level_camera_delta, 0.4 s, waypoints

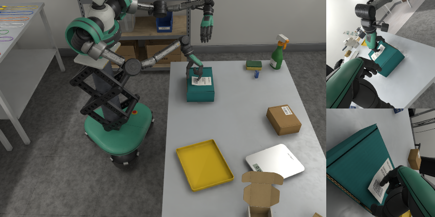R 113 1074 1358, -25 83 -49, 97 25 -8, 28, tips 15 18 124, 14 78 125, 6 44 74, -10 40 66, -21 39 59. L 206 991 1654, 4 98 -19, 28 17 94, 84, tips 15 3 125, 21 -96 126, 4 -96 125, -13 -96 122, -27 -96 107. Base. Camera 1917, -4 70 72, 100 6 0

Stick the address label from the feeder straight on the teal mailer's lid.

R499497498503501491521t500493501i504528498m500500500r500500499l501500499 L502501500500500500501t500500500i499500500m500500500r500500500l500499499 B500500500
